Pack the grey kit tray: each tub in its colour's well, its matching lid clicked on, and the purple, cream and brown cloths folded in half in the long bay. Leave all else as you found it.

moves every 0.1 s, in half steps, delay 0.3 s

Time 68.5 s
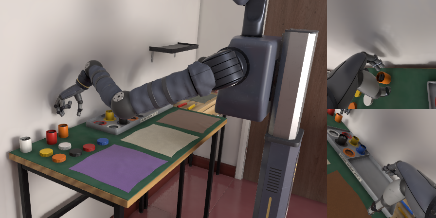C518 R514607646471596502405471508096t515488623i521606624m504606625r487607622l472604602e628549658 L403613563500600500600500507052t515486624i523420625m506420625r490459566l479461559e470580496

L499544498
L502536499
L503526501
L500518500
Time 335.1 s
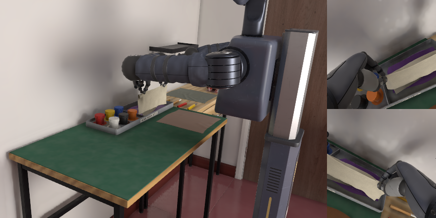C518 R505603668482598487414490550000t515549623i515564625m507545562r490543555l478542551e614544662 L477603628501597522586510450000t516460623i516446624m507455563r490457556l478458551e475555527

R512508493 L521502487
R507514495 L521506487
R497518503 L510514494
R487518510 L495522504
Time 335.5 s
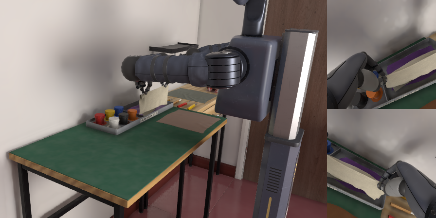C518 R507603667482597488414490550000t515549623i515564625m507545562r490543555l478542551e616544662 L480603627501597522586510450000t516460623i516446624m507455563r490457556l478458551e474555527

R481516512 L486522512
R481514512 L480518515
R482512514 L478514516
R481510512 L478512514
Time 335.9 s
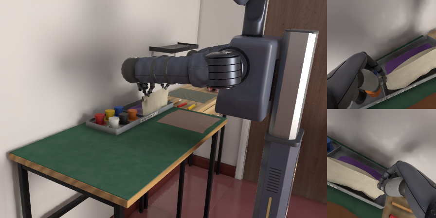C518 R506607667482598487414490550000t515549623i515564625m507545562r490543555l478542551e614545662 L481607626501597522586510450000t516460623i516446624m507455563r490457556l478458551e475558527

R483508511 L481510512
R484508509 L485508511
R490506506 L488506507e502496506
R493504505 L492506506
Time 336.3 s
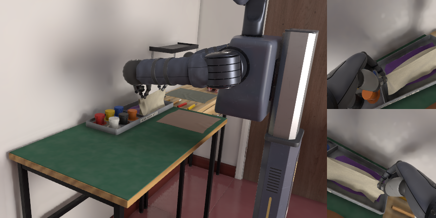C518 R502610670482598487414490550000t515549623i515564625m507545562r490543555l478542551e610546663 L477610629501598522586510450000t516460623i516446624m507455563r490457556l478458551e476559528

hold
L498500501
hold
hold
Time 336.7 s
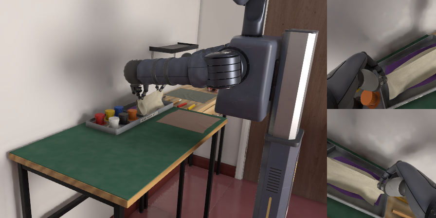C518 R500611672482598487414490550000t515549623i515564625m507545562r490543555l478542551e607546663 L474611631502598522586510450000t516460623i516446624m507455563r490457556l478458551e477559529

hold
R497502503 L496502502
R493504505 L493504505
R488508507 L489506509
R483510511 L485508511499500498500
R480512515499500498500 L479512513
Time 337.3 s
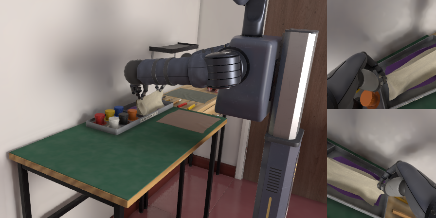C518 R499611672482598488414490550000t515549623i515564625m507545562r490543555l478542551e607546663 L474611631501597522586510450000t516460623i516446624m507455563r490457556l478458551e477559529

R476514516 L476514516499500498500
R476516516499500498500 L475516517
R476518516e470502500 L475516517
R478520516499500498500e465500499 L476518516499500498500
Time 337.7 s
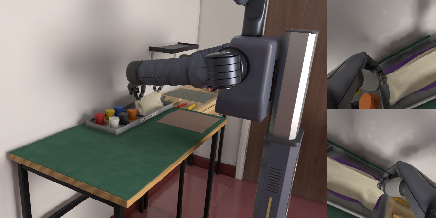C518 R496614675482598487414491550000t515549623i515564625m507545562r490543555l478542551e601547663 L470614634502598522586509450000t516460623i516446624m507455563r490457556l478458551e479561532

R481520517 L481520517
R481522517499500498500 L482522514499500498500
R480524515499500498500 L482524514499500498500
R482524514498500496500 L482526514498500496500
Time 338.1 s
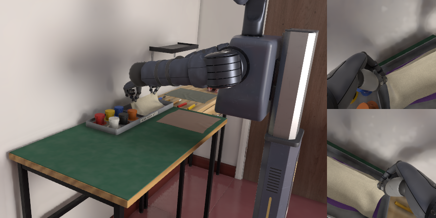C518 R491618678484598486414493550000t515549623i515564625m507545562r490543555l478542551e594548663 L465618638504598521586507450000t516460623i516446624m507455563r490457556l478458551e482562535

R484524513 L486528512
R487522510499502498500 L489524509499500498500
R492522508 L492520506
R494514507499500498500 L493514505
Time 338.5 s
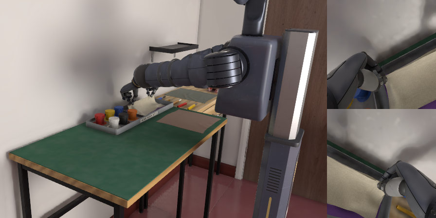C518 R487623681486598485413495550000t515549623i515564625m507545562r490543555l478542551e589550663 L461623641506598520586505450000t516460623i516446624m507455563r490457556l478458551e486564539

R495510504 L495510504500498500500
hold
L500502500
R500498500
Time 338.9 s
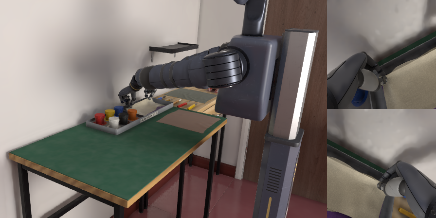C518 R485627683487598484414497550000t515549623i515564625m507545562r490543555l478542551e585552662 L459627642507598519586504449000t516460623i516446624m507455563r490457556l478458551e490566542

hold
hold
hold
R501500502 L501500502
R503502503 L502500504
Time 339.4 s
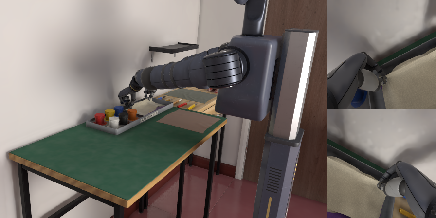C518 R485628683487598484414497550000t515549623i515564625m507545562r490543555l478542551e584553662 L459628643507598519587504450000t516460623i516446624m507455563r490457556l478458551e491567543

R505502507 L505502507
R506502508 L508502508
R505502507 L505502507
R503502503 L504502505
hold
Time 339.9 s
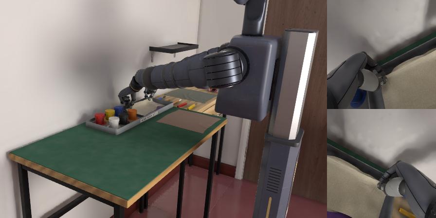C518 R485628684487598484413497550000t515549623i515564625m507545562r490543555l478542551e585553662 L459628644507598519587504450000t516460623i516446624m507455563r490457556l478458551e492567544

R500500500
hold
R500500500
hold
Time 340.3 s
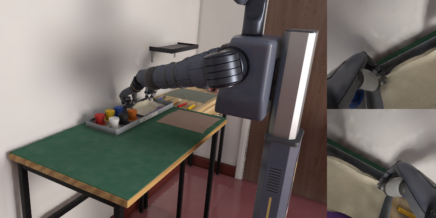C518 R486629685487598484414497550000t515549623i515564625m507545562r490543555l478542551e585553662 L460629645507598519587504450000t516460623i516446624m507455563r490457556l478458551e494567545

Rt501507497i502491497r500500501 Li504523489
Rt501495501i501498500m500500502r500499502l500499501 Lt501490495i502510495m500500502r500501502l500501501
Rt500475503i500511501m500499504r500498506l501498506 Lt499513501i499487501m500501504r500502506l501502505
Rt499464502i499519501m499500508r500497506l500499505 Lt499528501i498472501m499501510r500504507
Rt499469500i499518500m499500506r500499507l500499504 Lt499531502i498470502m500501506r500502507l500501503
Rm500500506 Lt499519500i499483500l500500502
Ri500503500m500499505r500500502l501500502 Lt500506500i500496500m500500503
Rr500500502 Lt500501500i500496500r500499501l500500502
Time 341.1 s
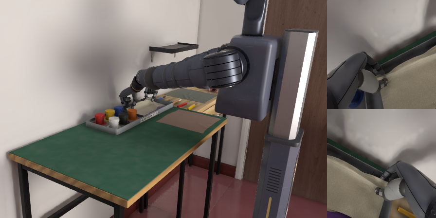C518 R486629685487598484414497550024t515521626i515578626m506544569r490540562l478540556e585553662 L460629645507598519587504450022t516478624i515426626m506457570r490460562l479460556e494567545

Rm500500501r500500501l500500502
Li500495499r500500501
Rl500499501 Ll501500501
Li500494500
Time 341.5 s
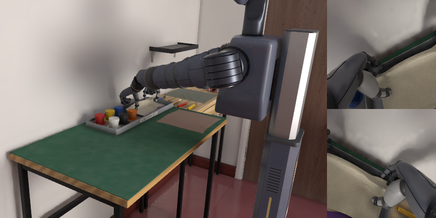C518 R486629685487598484414497550038t515510624i515583625m506543574r490540566l479540558e585553662 L461629645507598519587504450037t515490624i515419626m506457574r490460566l478460558e494567545

hold
Li499493500l500501501
R500500500
R500494500 L498494501499500498500
R502486499 L499486498i500493500
R504478498499500498500 L503476497i500493500
R507470495 L508470494497500499500i500496500
R513464490499500498500 L517464489i500503500
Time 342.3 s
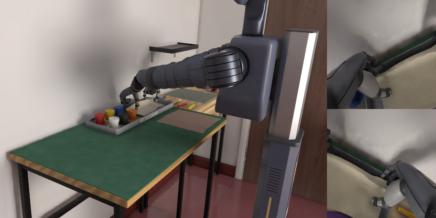C518 R486628685487598484414497550038t515510624i515583625m506544574r490540566l478539559e586553662 L461628645508598519587503450038t515490624i515417625m506457574r490460566l479461560e493566544

R519464488498500496500 L524462484498502496500i500505500e467480477
R522464486498500494500 L525464481498500494500e469476478
R524466485 L526468480498500494500
R522470486497500497500 L524472484498500496500
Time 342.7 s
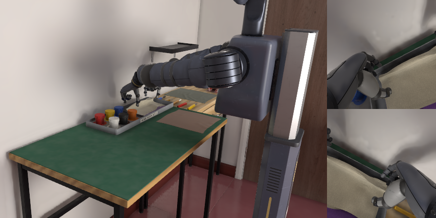C518 R488622684488598484414498550038t515510624i515583625m506544574r490540566l478539559e588550663 L462622643508598518587502450040t515490624i515412625m506457574r490460566l479461560e489564542

R520476490497500497500 L521476487498500496500
R514482492 L516482491
R508488494499498498500 L510490494
L503496497497500499500
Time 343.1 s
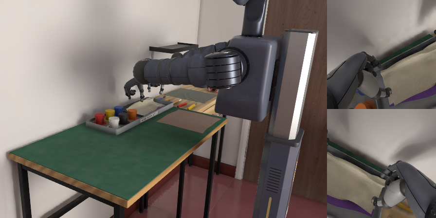C518 R493615681491598482414501551038t515510624i515583625m506544574r490540566l478539559e594547663 L468615639511598517587499450038t515490624i515416625m506457574r490460566l479461560e484560538

L499498498
hold
hold
R502504499 L500504500
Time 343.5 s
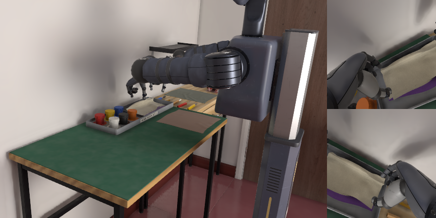C518 R495612680492598481413503550038t515510624i515583625m506544574r490540566l478539559e597546663 L470612638512598516587497450038t515490624i515416625m506457574r490460566l479461560e482559537

R503508501499500498500 L500508500
R504514505 L498514501499502498500
R504518505498500496500e496496500 L496518502498500496500
R507524506498500496500 L496524502498500496500
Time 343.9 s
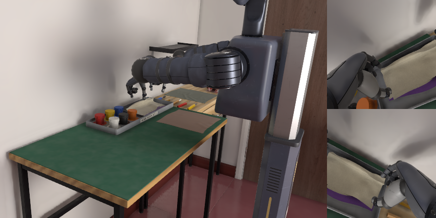C518 R495613680493598481413503550038t515510624i515583625m506544574r490540566l478539559e597546663 L470613638512598516587497450038t515490624i515416625m506457574r490460566l479461560e482559537

R508526508498500496500 L497526503498500496500
R508530508496500495500 L496528502498500494500
R506528508 L496528502
R500528506499500498500 L493528503499500498500
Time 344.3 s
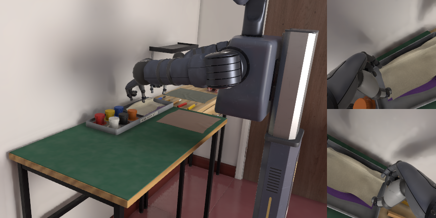C518 R496617682495598480413506550038t515510624i515583625m506544574r490540566l478539559e595546663 L470617638515598514586494450038t515490624i515416625m506457574r490460566l479461560e484561537

R494528507499502498500 L492526506499500498500
R488526507 L490526506
R487526510 L488526507
R487520510 L490522506
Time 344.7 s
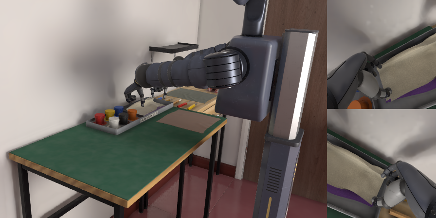C518 R497624683497598478414509550038t515510624i515583625m506544574r490540566l478539559e594548663 L468623639517598513586491450038t515490624i515416625m506457574r490460566l479461560e486564539

R487516505 L491516504
R491510504 L493512503
R493508503 L494508502
L496504502
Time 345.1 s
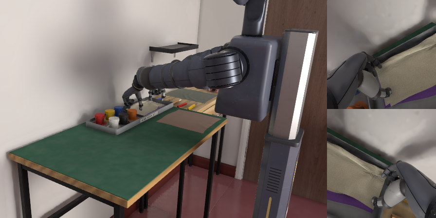C518 R494629685497598478414509550038t515510624i515583625m506544574r490540566l478539559e589551662 L466629640518598513586491450038t515490624i515416625m506457574r490460566l479461560e490566542

hold
hold
hold
hold
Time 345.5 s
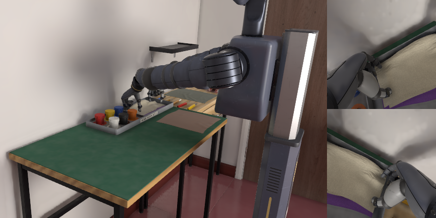C518 R493630686497598478414509550038t515510624i515583625m506544574r490540566l478539559e587553662 L465630641518598513586491450038t515490624i515416625m506457574r490460566l479461560e492567543

R500494500 L500494500
R500486500 L500486500
R500476500 L500476500
R501472497 L501470497
R506468489501500502500 L510468492501500502500e476480484
R511464480502498504500 L521466487502500504500
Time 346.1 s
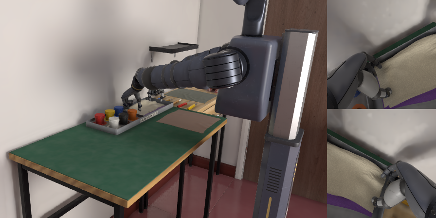C518 R493629686497598478414509550038t515510624i515583625m506544574r490540566l478539559e587552662 L465629641518598513586491450038t515490624i515416625m506457574r490460566l479461560e491567543

R516464476503498503500 L525466483502500504500
R517468473503500503500 L529470481502500504500
R516474476502500504500 L525474483502500504500
R513480479502500504500 L521480487502500504500
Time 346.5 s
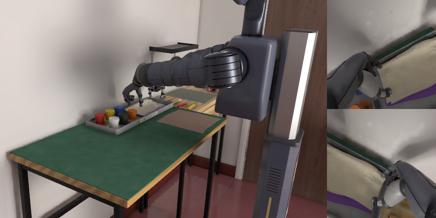C518 R494622684496598479414507550038t515510624i515583625m506544574r490540566l478539559e591549663 L467622640516598514586493450038t515490624i515416625m506457574r490460566l479461560e487563540

R508484484 L514484492
R506488489501500502500 L510488494
R504494494
L502498499
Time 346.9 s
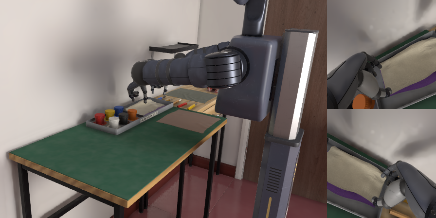C518 R497616679493598481413504550038t515510624i515583625m506544574r490540566l478539559e598546663 L473616636513598515587496450038t515490624i515416625m506457574r490460566l479461560e482561536

L500500500501500502500
hold
hold
R507500495 L508500492
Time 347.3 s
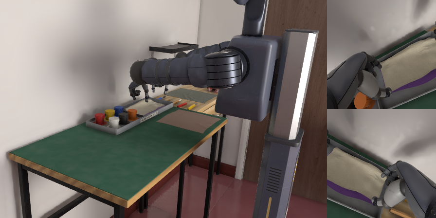C518 R498615677492598482413503550038t515510624i515583625m506544574r490540566l478539559e600545663 L474615635513598515587496450038t515490624i515416625m506457574r490460566l479461560e481560535

R516500491 L517500489
R526500485 L525500483
R535498481 L532498478
R544498475501500502500 L540498472e486496482
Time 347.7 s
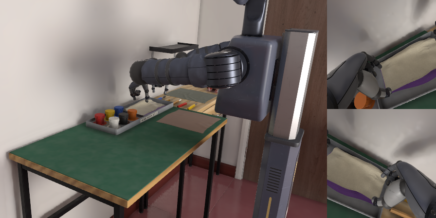C518 R499615677493598482413503550038t515510624i515583625m506544574r490540566l478539559e601545663 L475615635512598516587497450038t515490624i515416625m506457574r490460566l479461560e480561534

R553500471 L549500467501500502500e486496482
R561500466 L559502460e488502481
R569502462501500502500 L567504457e491508484
R570508460 L568508456e495512489
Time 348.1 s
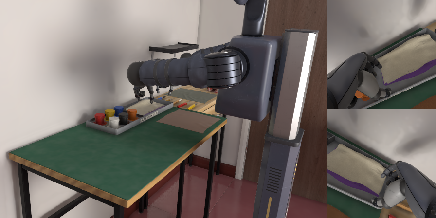C518 R506615673492598482414502550038t515510624i515583625m506544574r490540566l478539559e608546663 L481615630512598516587498450038t515490624i515416625m506457574r490460566l479461560e478561531

R570516460 L568514456500500500500e495512489
R571520462 L566520455
R569524462 L565524458
R568524461 L565524458
